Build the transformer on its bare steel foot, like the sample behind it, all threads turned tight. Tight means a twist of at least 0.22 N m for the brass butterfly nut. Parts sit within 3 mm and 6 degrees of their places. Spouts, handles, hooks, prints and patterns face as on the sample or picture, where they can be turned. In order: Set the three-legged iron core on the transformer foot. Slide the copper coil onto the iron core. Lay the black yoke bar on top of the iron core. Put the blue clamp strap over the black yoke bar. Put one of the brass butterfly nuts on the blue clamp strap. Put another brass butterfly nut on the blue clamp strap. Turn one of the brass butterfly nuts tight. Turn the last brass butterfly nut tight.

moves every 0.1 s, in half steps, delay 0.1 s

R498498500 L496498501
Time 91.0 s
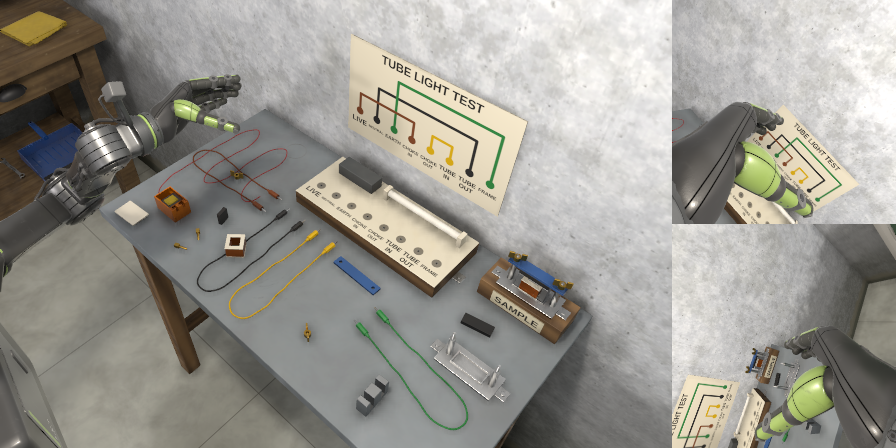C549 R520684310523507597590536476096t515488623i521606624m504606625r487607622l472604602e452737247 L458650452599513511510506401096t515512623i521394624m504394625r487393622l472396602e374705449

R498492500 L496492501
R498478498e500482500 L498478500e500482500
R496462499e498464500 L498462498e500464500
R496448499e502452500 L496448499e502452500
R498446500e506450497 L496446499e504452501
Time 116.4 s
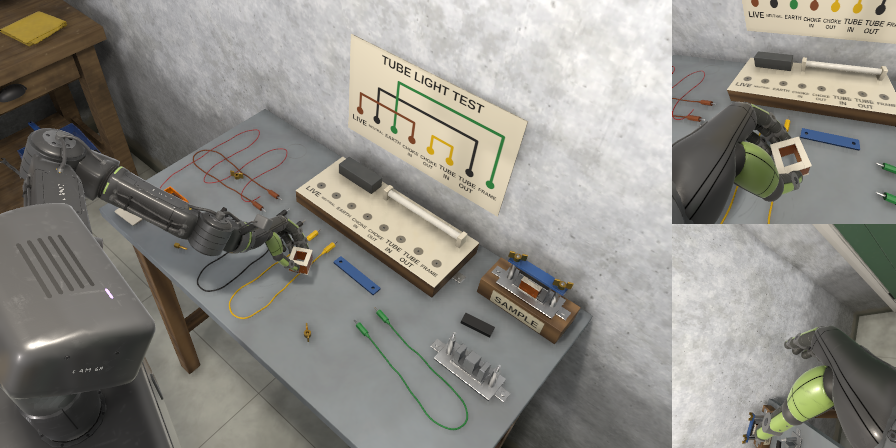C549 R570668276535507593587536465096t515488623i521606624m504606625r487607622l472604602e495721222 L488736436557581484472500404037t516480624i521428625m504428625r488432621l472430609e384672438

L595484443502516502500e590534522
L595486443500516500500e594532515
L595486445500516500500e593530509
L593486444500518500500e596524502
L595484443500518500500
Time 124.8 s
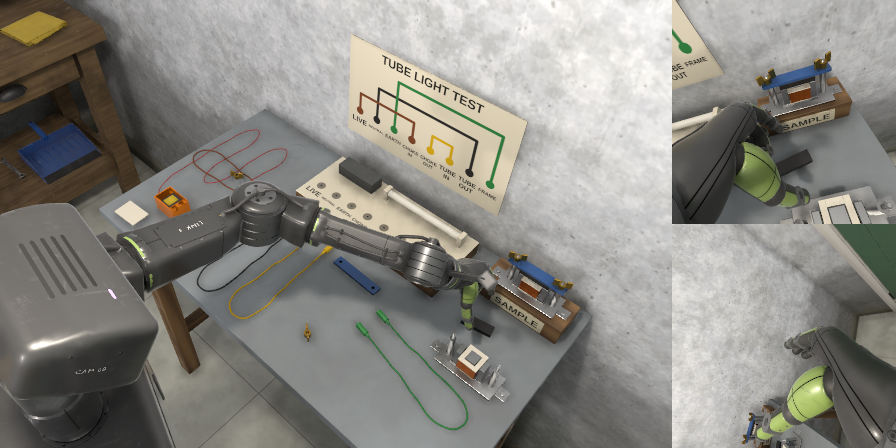C549 R570668276535507593587536465096t515488623i521606624m504606625r487607622l472604602e495721222 L572738408530593478443499418046t515495624i515412625m506457575r490460566l478461560e468681416

L501520516503496504500t500487500i500512500
L503522516503496504500t500489500m500500499r500499499l501499499
L503524516505496503500t500497500i500503500r500499500
L501524516t500498500i500504500
L500520510502498502500t501486498i502517497m500500498r500500499l500500499
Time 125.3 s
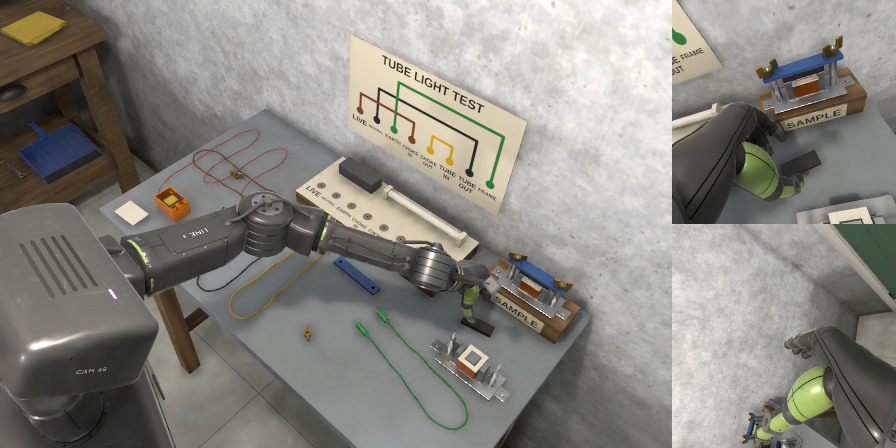C549 R570668276535507593587536465096t515488623i521606624m504606625r487607622l472604602e495721222 L573744412528594482445500416030t515485624i515422625m506457574r490459566l479460559e471684412

L497514507t500499500i500501500m500500501r500500501l500501501
L498512502m500500501
L498512500r500500501l500500501
L498506500
hold
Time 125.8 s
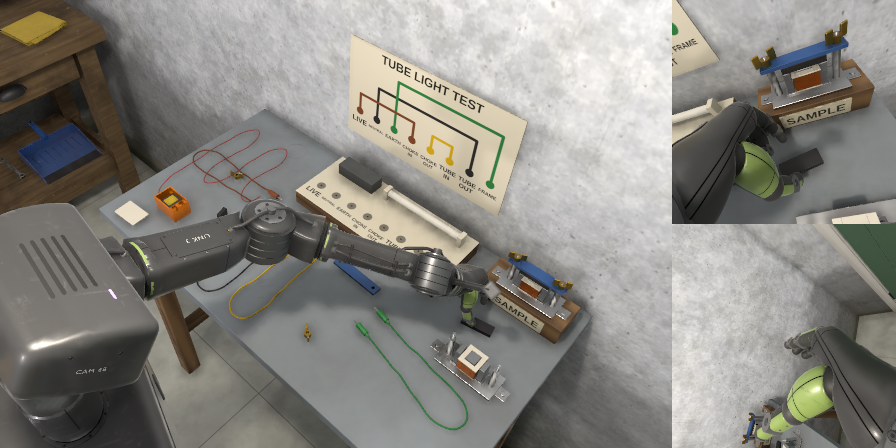C549 R570668276535507593587536465096t515488623i521606624m504606625r487607622l472604602e495721222 L573748413527595482446500416028t515483624i515424625m506457574r490460566l479461560e471686410

hold
L496498501
L496500501
L498512500500498500500
L498524498
L501532496500498500500
L503532495
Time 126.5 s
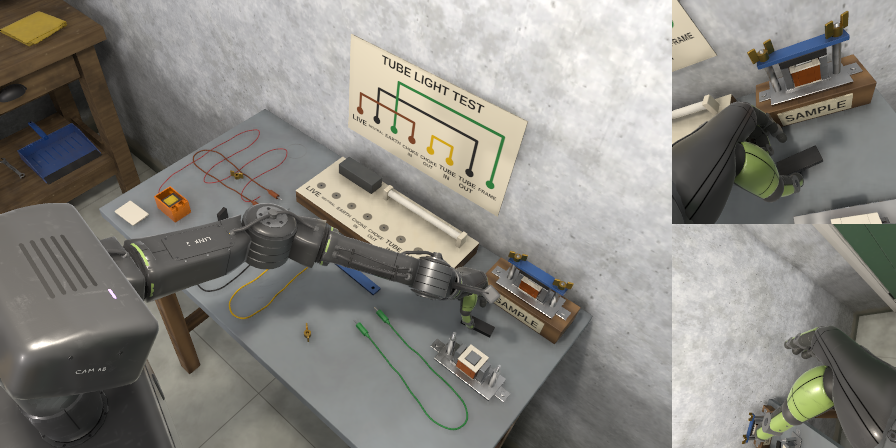C549 R570668276535507593587536465096t515488623i521606624m504606625r487607622l472604602e495721222 L574753413527595483447500415028t515484624i515423625m506457574r490460566l479461560e472688408

L505530493
L503520495
L500510498
hold
hold
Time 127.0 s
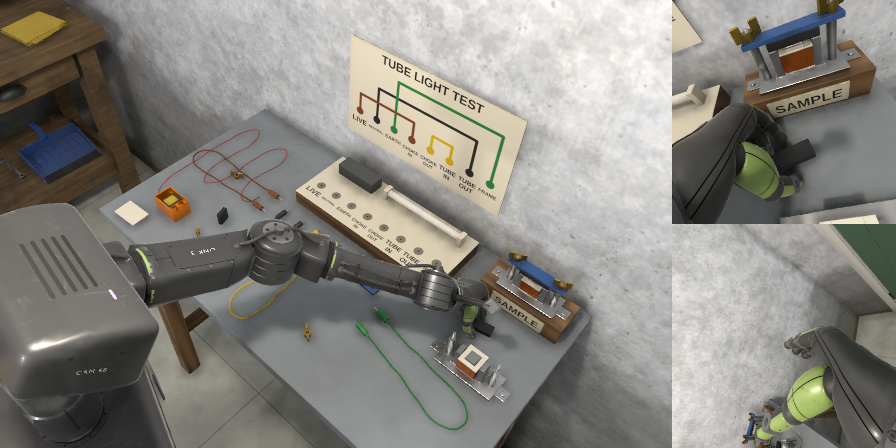C549 R570668276535507593587536465096t515488623i521606624m504606625r487607622l472604602e495721222 L575758412527595483447500415029t516484624i515423625m506457574r490460566l479461560e474691404

Lt499500500
Lt499494500i499505500
Li500505500
L498502500i500505500
Lt499495500i500506500
Lt500495500i500505500
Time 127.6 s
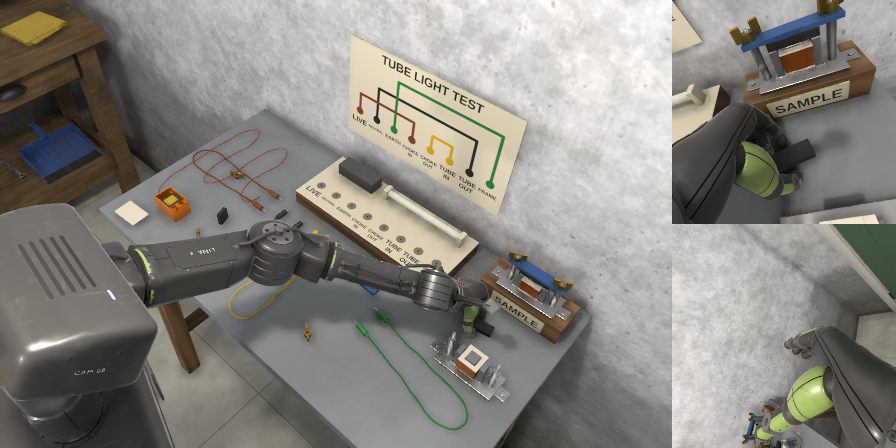C549 R570668276535507593587536465096t515488623i521606624m504606625r487607622l472604602e495721222 L575757412527595482447500415023t515481625i515429626m506457574r490460566l479461560e474691403

Lt500495500i500506500
Lt500494500i500506500
Lt500493500i500506500
Li500501500
Lt500492499
